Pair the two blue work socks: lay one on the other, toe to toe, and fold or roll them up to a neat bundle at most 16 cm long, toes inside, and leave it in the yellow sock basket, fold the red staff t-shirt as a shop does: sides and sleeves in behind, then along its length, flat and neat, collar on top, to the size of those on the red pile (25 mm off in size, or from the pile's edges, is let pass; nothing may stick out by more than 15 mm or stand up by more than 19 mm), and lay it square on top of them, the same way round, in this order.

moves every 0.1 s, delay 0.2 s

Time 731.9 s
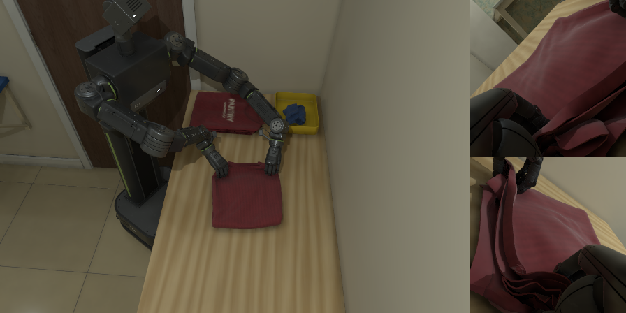C549 R491813494508599492575489435008t513529604i518549605m503551605r489548603l477548592e438727461 L541813498496599486524514596011t514472604i517449605m503448604r489451602l477451592e504754578

L500503499499500500500r500502500l500501500
Rt504525488 Li500514495m501507498r500503500
L500503500t502477488i500515494m501507497l500502500
Rt504526487i500486495m501494498r500497500l500499500 Lr501504499
Lm500507497
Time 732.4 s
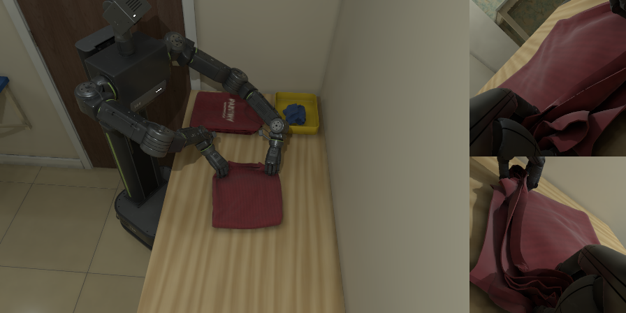C549 R491813494509599492576488436005t513531603i517549604m503549604r490548602l477547592e438727461 L541813497496599484524516596005t514467603i517449605m503450605r489451603l477452592e503755578

hold
Ri498485494m500494498r500497499
Rt503527487l500499500 Li500516494m501507497
R499500499 L500500500t502477488
R499496498500499500500m501494498 L500495499
R498490498500498500500r500497499 L500489498500499500500t502476488
R498484498501497500500 L500483498500498500500m500507497l500501500
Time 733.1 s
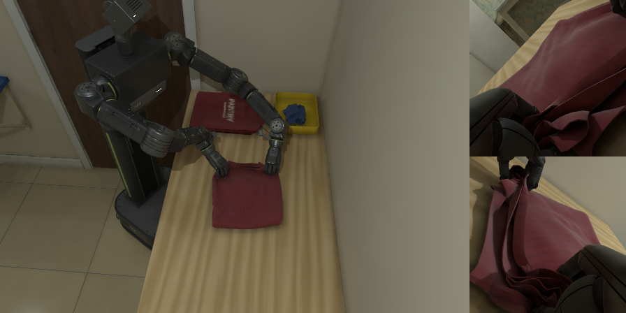C549 R491813494509599492577488437004t512531604i515549605m503548604r489547603l476545592e438727461 L541812497496599484524516596004t514467603i516450605m503450604r490452603l477453592e504754579

R498479499501496500500i502484494e497481492 L499478498e506489507
R497476499500496500500t504527487 L499476499499498500500
R498476499500495500500m500493497 L499476498m501507497r500503500
R498477498500496501500r501497499l500499500 L499477498
R498479498501496501500t503528486i498483493r501496499 L499479498500499500500
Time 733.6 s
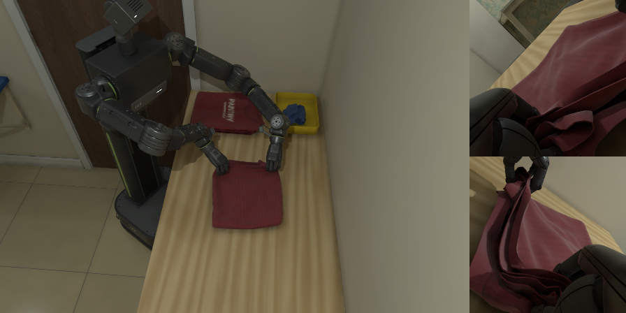C549 R491805494509599493580488441004t514532604i519549605m504548605r489546603l476545592e436720457 L542805496496599484522517596004t514466603i516449605m503451604r490453603l477454592e506751582

R498482498 L499482498500499500500
R498487499500498500500l501499500 L499487499
Rm500493497r501494497 L499492499499499500500
Rt501530485i493486494r501493497 L499496500
hold
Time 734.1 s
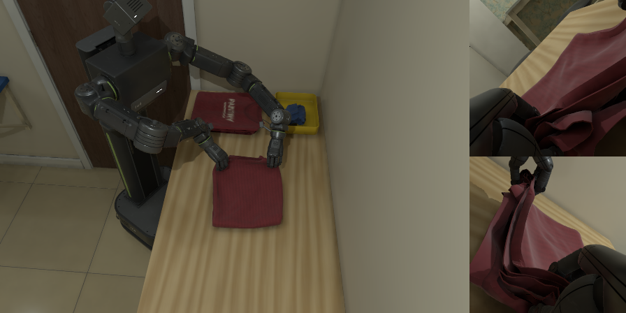C549 R490798493509599494582489444004t516531604i524547605m504547605r489546603l477544592e435715455 L542798495496599483521517596004t514467603i516449605m504451604r489454603l477454592e507748584

Ri494484493m500493497r501495498
Rr501496498l500499500
Rr501496498
hold
Rm501493497
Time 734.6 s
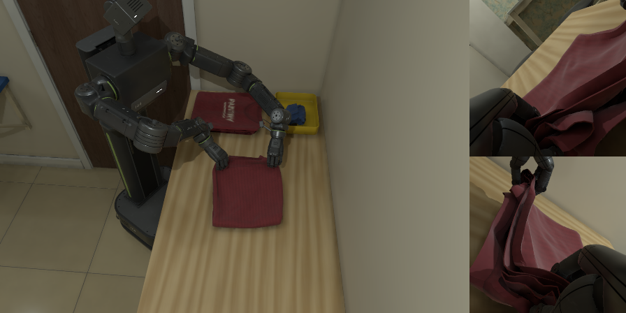C549 R490798493509599494582489444004t515531604i522548606m504547605r489544602l477543592e435715455 L542798495496598483521518596004t514467603i516449605m504451604r489454603l477454592e507748584

hold
R499497500 L498497500
R499492499500499500500 L498492499500499500500
R499487498500498500500e497489497 L499486498500498500500
R498483497e497485498 L499482498499497500500
R498480497500498500500 L499479498499497500500
R499477497500497499500 L499477498499497500500
R499475496 L499475497499496500500
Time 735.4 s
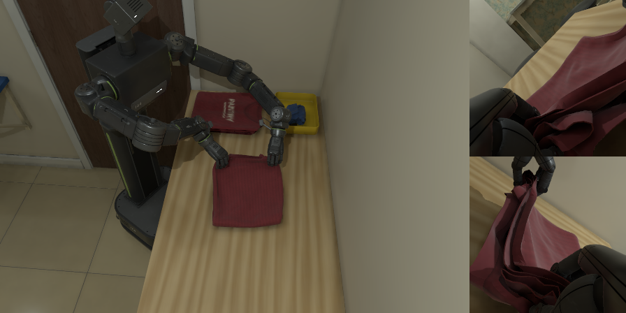C549 R491794492509599494583489445004t515531604i522548606m504547605r489544602l477543592e433710454 L542794495497598482518518597004t514467603i516449605m504451604r489454603l477454592e508747585

R499474496500497499500 L499474496499496500500
R499473496 L499473497499496500500
R499473497499498500500e492480496 L499472497499496500500e504487502
R499473497499498500500e493479498 L499472498499495500500e505486503
R499473498 L499473499499495500500
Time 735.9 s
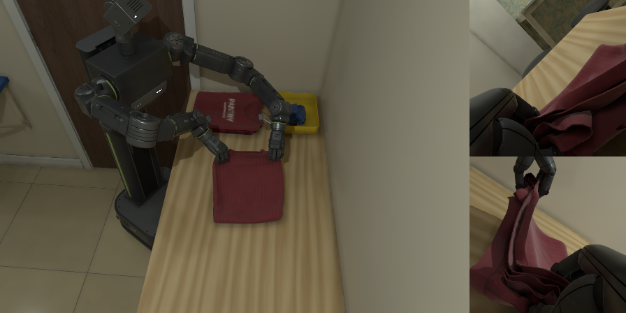C549 R491783491510599494585488449004t515531604i522548606m504547605r489544602l477543592e430703451 L542783493498598481513519597004t514467603i516449605m504451604r489454603l477454592e510743587

R499474499 L499474500499495500500
R499474500 L499474500499494500500
R499474501500500499500 L499474501499493500500
R499474501 L499473503499493500500
R499473502e494483502 L499472504498492500500
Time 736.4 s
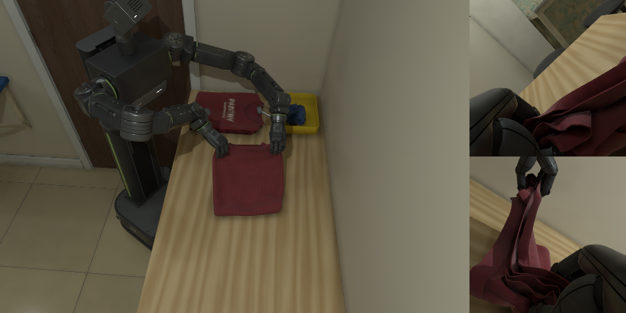C549 R491772490510599494586488450004t515531604i522548606m504547605r489544602l477543592e427695450 L543772493499598479505521598004t514467603i516449605m504451604r489453603l477454592e511738590

R500472503499500499500e494482502 L499472506499491500500
R500472503e495482504 L499472507499491500500
R499473504 L499472508499490500500
R499473504e494482504 L499473509499490500500
R499474504499500499500e494477509 L499473509499490500500
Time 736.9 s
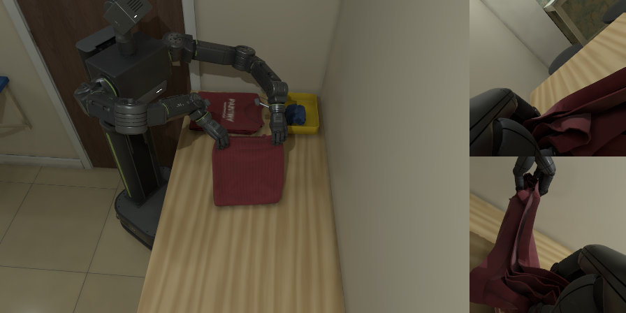C549 R492760492512599493586486450004t515531604i522548606m504547605r489544602l477543592e424688451 L543760496502597478492522597004t513467603i516449605m504451605r489453603l477454592e512733595

R500474504e494475511 L499474510499490500500
R500476505e494478509 L499475511499490500500
R500477505e495484506 L499477511499490500500m500508497
R499480505500500499500e496489504 L500480510499490500500
R500482504e497491504 L500482510500490500500i501517494
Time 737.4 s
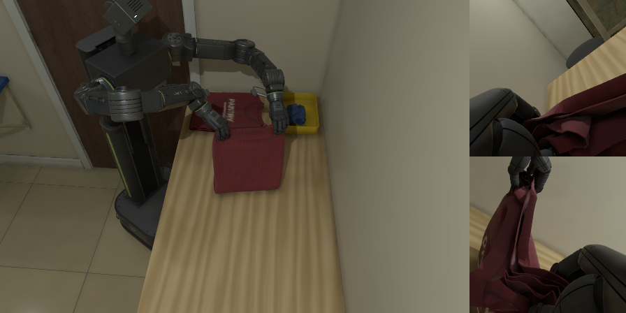C549 R492750493513599492585485450004t516531604i522548606m504547605r489544602l477543592e422679455 L543750499505597477479524595004t513467603i516449605m504450605r489453604l477454592e512728601

R500484505499500499500 L500484511500490499500t503476488
R501485506499501499500 L499485513500490499500l500501500
R501485507 L499485515499491499500t503475487r500504499
R502486508499502499500 L500485516499491500500t503474487m501509496
R502487509500503499500e503491513 L500486517500490500500
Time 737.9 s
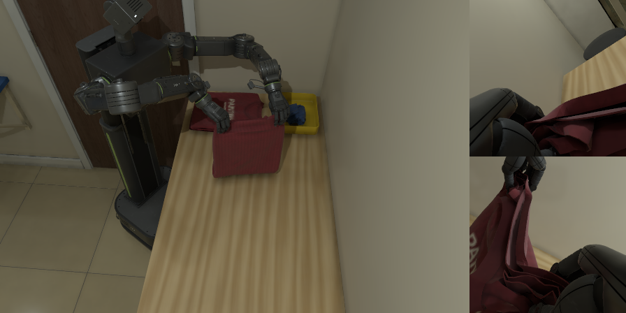C549 R493743495514599491585484450004t516531604i522548606m504547605r489544602l477543592e421675457 L544743504509597477465524590004t514467603i520450606m503451605r489453604l477454592e511725605

R503488509500504499500e503487517 L500487518500490500500
R503488510499504499500e503486519 L500488520500490500500i497517493l500501500
R503488510499505499500e504487520 L500488521500490500500
R503488510499505499500e504487521 L500488521500490500500
R504489510499505498500e504489520 L500489521500490500500
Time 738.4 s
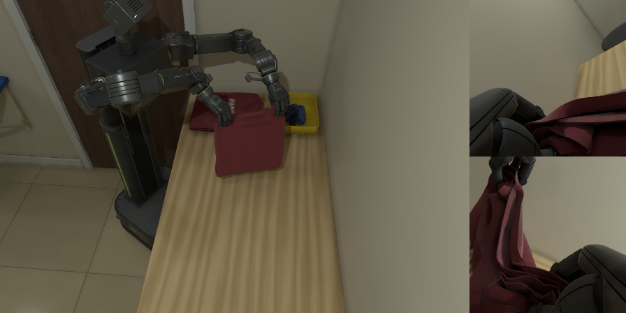C549 R495738499515598490582482446004t515531604i522548606m504547605r489544602l477543592e422670464 L545738512512597478453525584004t514467603i520451606m504451605r489454604l476455592e510723612

R504490510499505498500e506492518 L500489520500491499500
R504490510499505499500e507496516 L500490520500491499500
R503491509500505499500e507498514 L501491519500492499500
R503491509500505499500e507500512 L500492518500492500500
R503492508500504499500e507502508 L500492517500492500500
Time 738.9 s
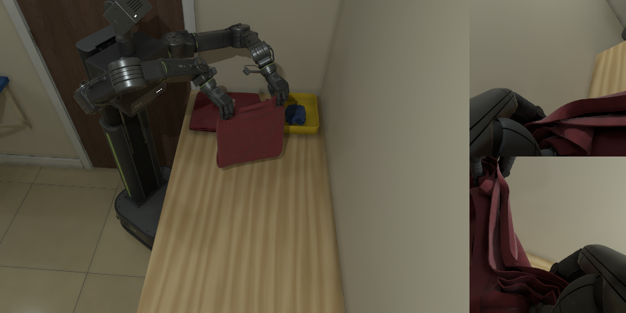C549 R497734504515598488578480440004t515531604i522548606m504547605r489544602l477543592e424666472 L545734521516597480441526577004t514468603i520451606m504451605r489454604l476456592e507720618

R502492508499504499500e508505506 L500492515500493500500
R502493506e508507503 L500492514500494500500
R501495505499503499500e507507502 L499493510500495500500
L499495506
R499498501500501500500
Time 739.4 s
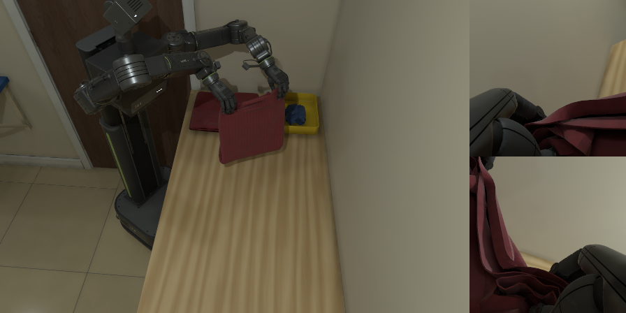C549 R499731507516598486574479436004t515531604i522548606m504547605r489544602l477543592e427668474 L546731528518597481434526570004t513468603i520451606m504451605r489454604l476456592e505719622

hold
hold
hold
hold
hold
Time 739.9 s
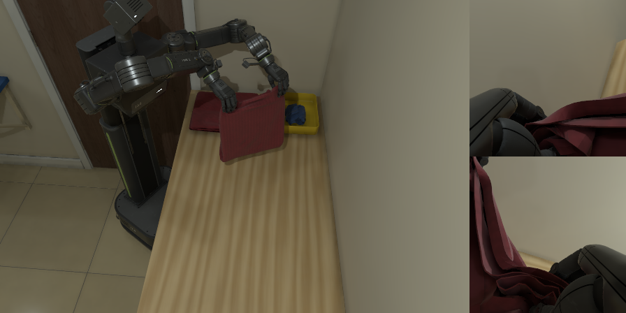C549 R499731507515598486573479435004t515531604i522548606m504547605r489544602l477543592e427668474 L546730529518597481432526569004t513468604i520451606m504451605r489454604l476456592e505719622

L498499500
R497498500
hold
hold
hold
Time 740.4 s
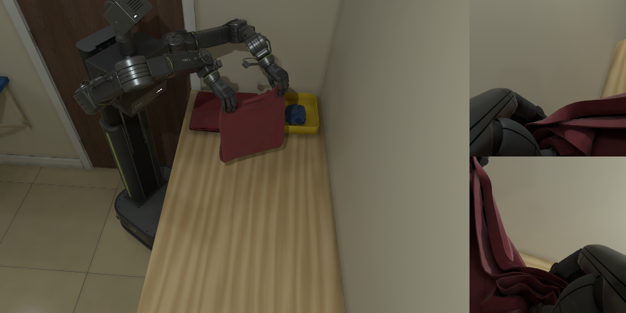C549 R499730508515598486573479435004t515531604i522548606m504547605r489544602l477543592e427668474 L546730529518597481432526569004t513468604i520451606m504451605r489454604l476456592e505719622

hold
hold
hold
hold
hold
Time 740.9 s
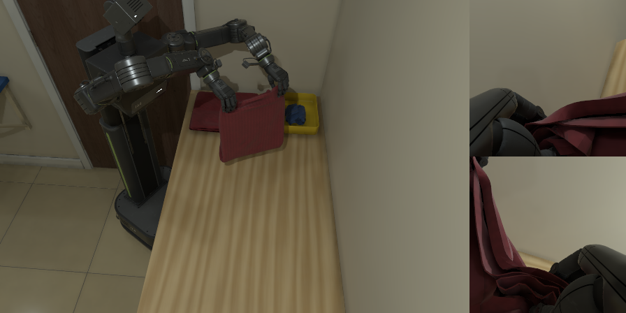C549 R499730508515598486573479435004t515531604i522548606m504547605r489544602l477543592e427668474 L546730529518597481432526569004t513468604i520451606m504451605r489454604l476456592e505719622

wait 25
B500493505
B501481513
L496498497 B502467522
B504455529
B504447534
B505441538
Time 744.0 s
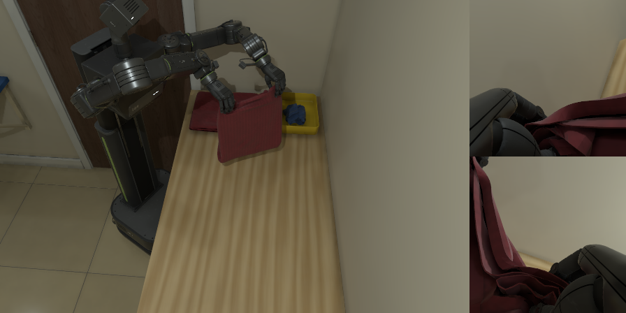C549 R494730502517598487578479441004t515531604i522548606m504547605r489544602l477543592e424668465 L539730527519597483428526564004t513468604i520451606m504451605r489454604l476456592e494719618

B505439540
R500500502 B505441539
B505446536
B504453531
B503463524
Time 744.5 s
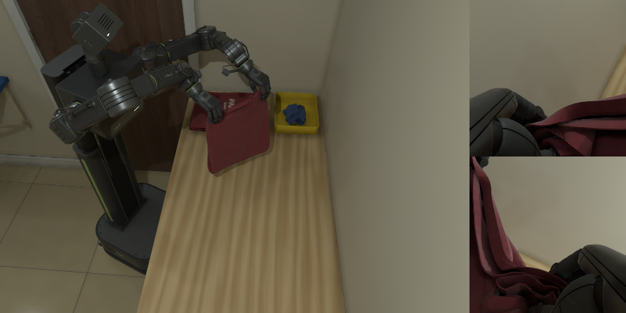C549 R485730491518598489585479451004t516531604i522548606m504547605r489544602l477543592e422668444 L527730521521597486420526554004t513468604i520451606m504451605r489454604l476456592e468719605

B501475516
B500489508
B500498506
B499500514
B497498525
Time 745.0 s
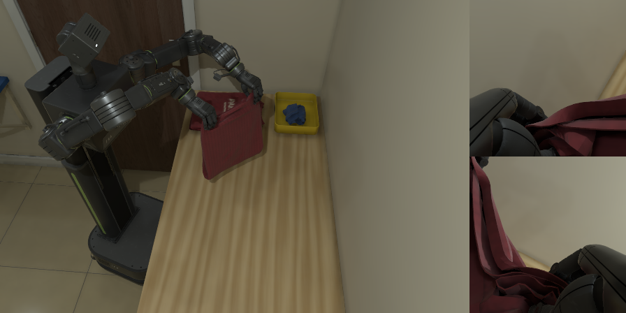C549 R482730486519598491587479456004t516531604i522548606m504547605r489544602l477543592e421668436 L522730519522597487417526549004t513468604i520451606m504451605r489454604l476456592e458719600

B496497536
B496496546
B495495555
B494494563
B494493569
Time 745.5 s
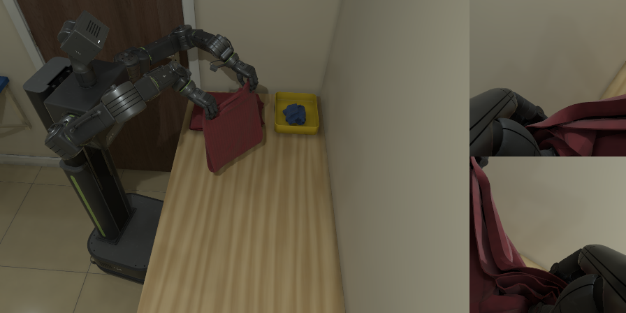C549 R481730503520598493593479469004t516531604i522548606m504547605r489544602l477543592e428668444 L515730541524597490411526536004t512468604i520451606m504451605r489454604l476456592e441719611

Lr501504498 B493493573
B493493577
B493493579
B493492578
Lr501507497 B493493576
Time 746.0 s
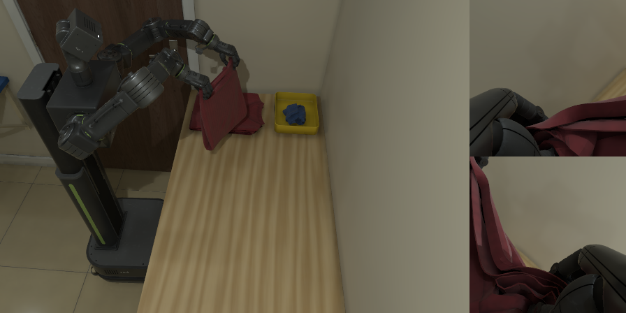C549 R472730533521598499598479496004t517531604i522548606m504547605r489544602l477543592e438668461 L495730579526597497404526510004t512468604i520451606m504451605r489454604l476456592e404719625

B493493573
B493494569
Lr501507497 B494494562
B495495554
Lt505473486 B496496545
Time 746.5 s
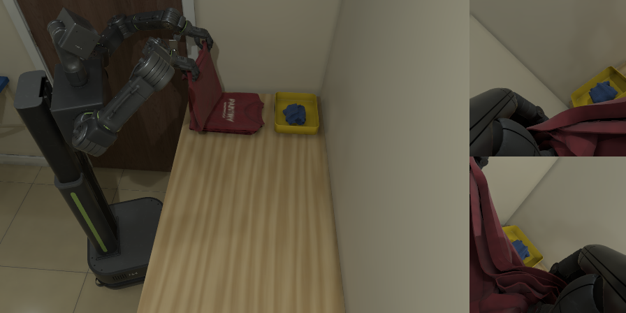C549 R456730558520598504595479522004t517531604i522548606m504546605r489544602l477543592e443668479 L466730608526597504405526484004t511468604i520451606m504451605r489455603l476456592e366719628

Lr501505498 B497497536
B498497525
B499498514
hold
hold
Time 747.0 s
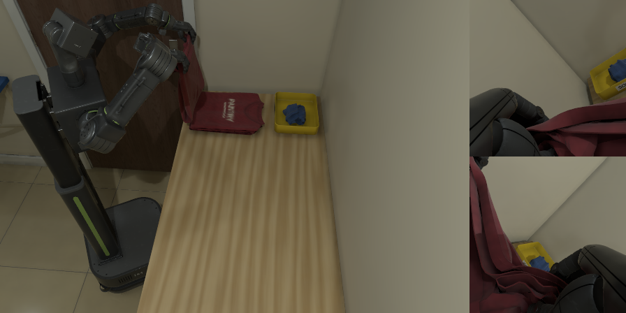C549 R447730567520598507592479534003t518531604i522548606m504546605r489544602l477543592e443668488 L451730619525597507407526473004t511468604i520452606m504451605r488455603l476456592e349719627

hold
hold
hold
hold
hold
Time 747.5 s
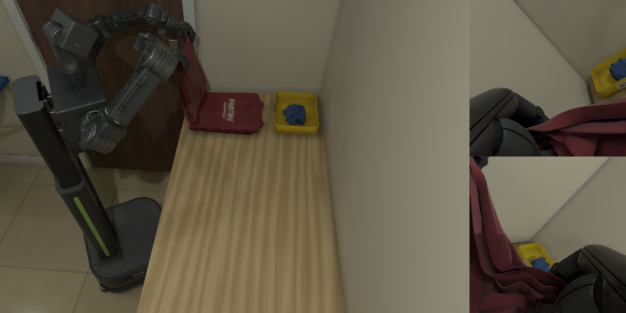C549 R448730567520598507592479534003t518531604i522548606m504546605r489544602l477543592e443668488 L451730619525597507407526473004t511468604i520452606m504451605r488455603l476456592e349719627

hold
hold
hold
hold
hold
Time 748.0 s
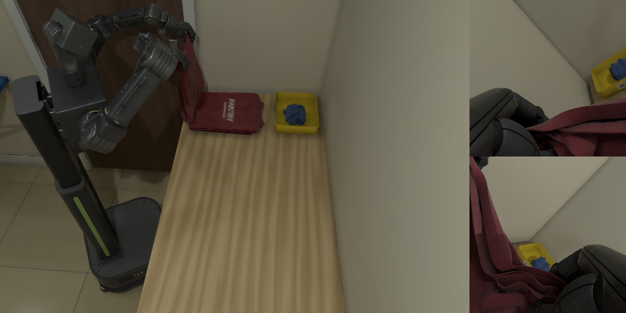C549 R448730567520598507592479534003t518531604i522548606m504546605r489544602l477543592e443668488 L451730619525597507407526473004t511468604i520452606m504451605r488455603l476456592e349719627

hold
hold
hold
hold
hold
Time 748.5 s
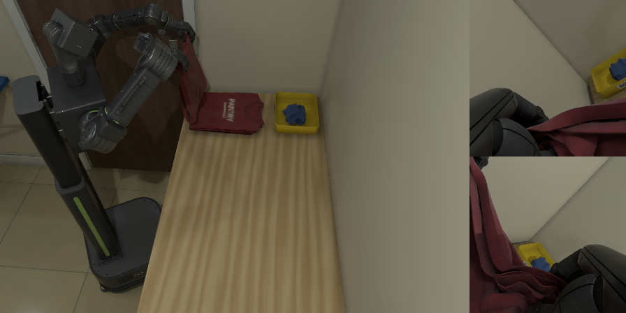C549 R448730567520598507592479534003t518531604i522548606m504546605r489544602l477543592e443668488 L451730619525597507407526473004t511468604i520452606m504451605r488455603l476456592e349719627

hold
hold
hold
R500500499 L499500499
R500501500 L499501500
R500502502 L499502502
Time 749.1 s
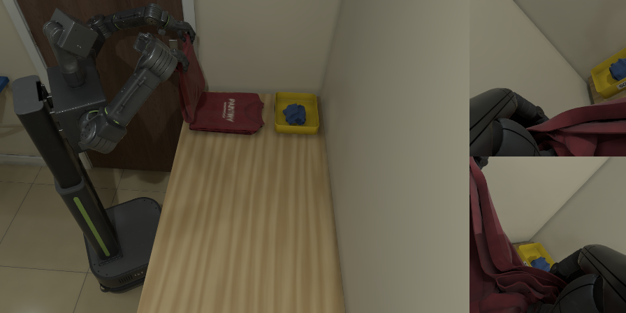C549 R448730567520598507592479534003t518531604i522548606m504546605r489544602l477543592e443668488 L451730619525597507407526473004t511468604i520452606m504451605r488455603l476456592e349719627

R500503503500500501500 L499502503500500501500
R500503503 L499503503
R501504502e505509505 L499503503
R501504501 L499504502
R501505501500501501500 L499505501500500501500
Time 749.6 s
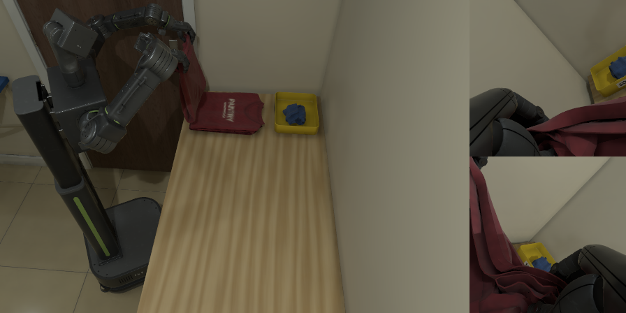C549 R448732569519598507592480534003t518531604i522548606m504546605r489544602l477543592e444670490 L451732620524597507407525473004t511468604i520452606m504451605r488455603l476456592e349719627

R502507500 L501506500
R504508499499501502500 L503508499500500501500
R508510498499501503500e509512500 L508510498500500501500
R512512497499501503500e513516499 L511512497500500502500
R515515497499501504500 L515514497500500502500
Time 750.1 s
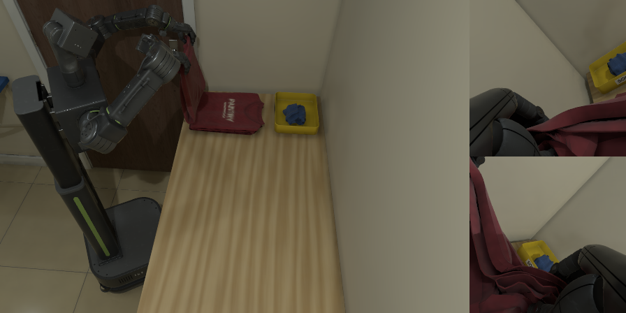C549 R449735570517598506593482533003t518531604i522548606m504546605r489544602l477543592e446673491 L451735621523597506407524473004t511468604i520452606m504451605r488455603l476456592e349720627

R517516497499501504500e509511499 L518515497500500502500
R517516497499502504500e506508500 L519516497499500502500
R517516497499502504500e503504500 L519516497499500502500
R518516496499502503500 L518516497500500502500
R519516497499502503500e509514499 L519516497500500502500
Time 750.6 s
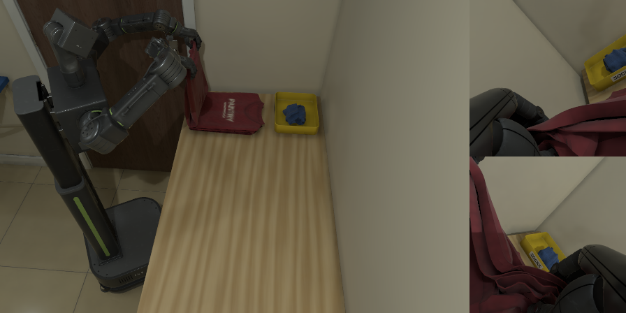C549 R456742569511599504594488531003t517531604i522548606m504546605r489544602l477543592e450678490 L458742620520598505406520473004t511468604i520452605m504451605r488455603l476456592e357723626

R520517496499502503500 L521517496500500502500
R522518496499503503500 L523518496500500502500
R522519496499503502500 L524518497500501502500t505472486
R522519497500503502500i495483493 L524518497500501502500
R521519497500503502500 L523518497
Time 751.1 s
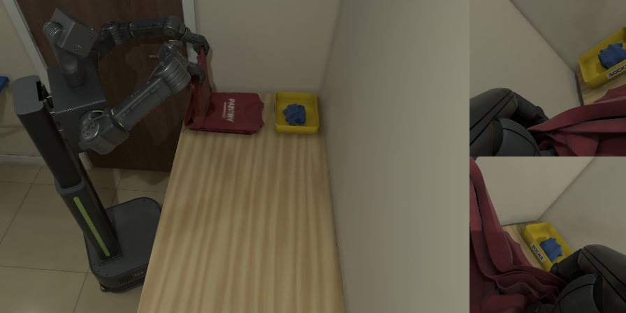C549 R464749568507600502596493528003t517531604i522548606m504546605r489543602l477543592e454684489 L467749620516599505405517473004t511468604i520452605m504451605r488455603l476456592e366726624

R522518497500503503500m500493497 L522518497500500501500
R522519496499503503500t500531485 L522518496500501501500
R521519496499503503500l500499500 L521519496500501502500
R521519496499504503500 L521519496
R521519496500504503500m500492496 L521519497500500501500
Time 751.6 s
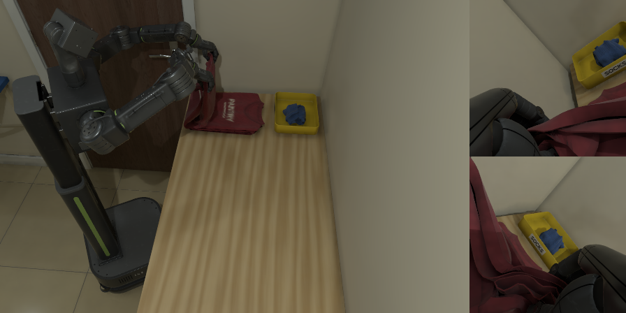C549 R474758568503600500597497524003t517531605i522547606m504546605r489543602l477543592e457691489 L478758619513599504404514475004t511468604i520452605m504451605r488455603l476456592e376729621

R521519497500504503500i494483492 L520519497500500501500
R520519497500503503500t500532484e503515504 L519518497500501501500
R517516497500502502500 L517516497500501501500
R514513497500502501500i493484493 L514513497
R508508497 L508508498
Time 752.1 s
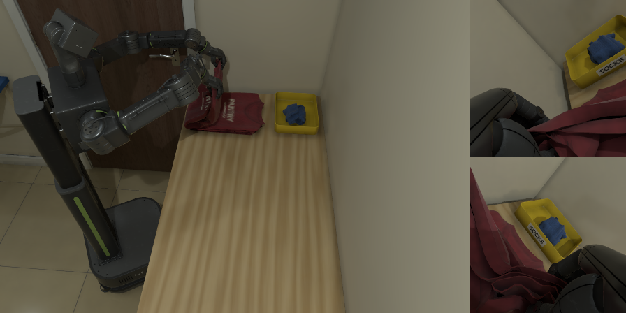C549 R483766567498600499598502519003t518530605i524546606m504546605r489544602l477542592e459697490 L486766618511599503404511476004t511468604i520452605m504451605r488455603l476456592e385732616

R504504498
R501500498500500500500t501530484i501481492
hold
hold
hold
